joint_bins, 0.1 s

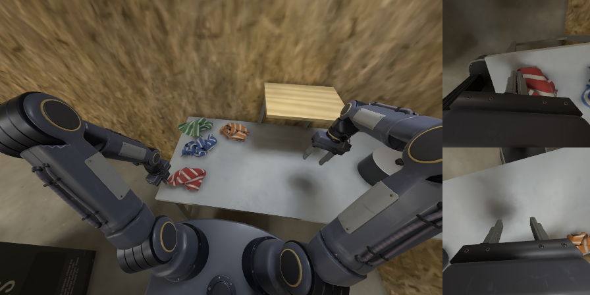R joints 0 24 -20 87 -4 75 -5, 441 -326 208, -16 18 -97, 18 97 15, 59. L joints 19 23 -7 127 -37 26 -94, 323 331 46, 0 0 -100, 98 -20 0, 2. Torso joints 522. Base. Head 8 52. Camera 47 11 728, 61 9 -79, 14 -99 0

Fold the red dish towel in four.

129 131 128 126 135 134 134 137 124 122 132 128 132 136 129 0 128 128 128 128 128 128
